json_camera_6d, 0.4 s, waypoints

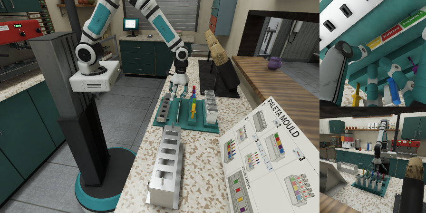R 114 -63 935, 0 84 54, 98 9 -15, 21, tips 0 -19 146, 112 -36 130, 11 15 147, -11 15 147, -112 -36 130. Base. Camera 561, 0 -84 -54
{"arm": {"position": [0.114, -0.063, 0.935], "rotation": [0.179, -0.528, 0.830, 0.984, 0.095, -0.152], "gripper": 0.021, "thumb": [0.000, -0.019, 0.146], "index": [0.112, -0.036, 0.130], "middle": [0.011, 0.015, 0.147], "ring": [-0.011, 0.015, 0.147], "little": [-0.112, -0.036, 0.130]}, "base": [0.000, 0.000, 0.000]}

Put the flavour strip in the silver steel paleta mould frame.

{"arm": {"position": [0.121, -0.013, 0.959], "rotation": [0.186, -0.528, 0.828, 0.982, 0.102, -0.156], "gripper": 0.021, "thumb": [0.000, -0.019, 0.147], "index": [0.114, -0.037, 0.128], "middle": [0.011, 0.015, 0.147], "ring": [-0.011, 0.015, 0.147], "little": [-0.114, -0.037, 0.128]}, "base": [0.000, 0.000, 0.000]}
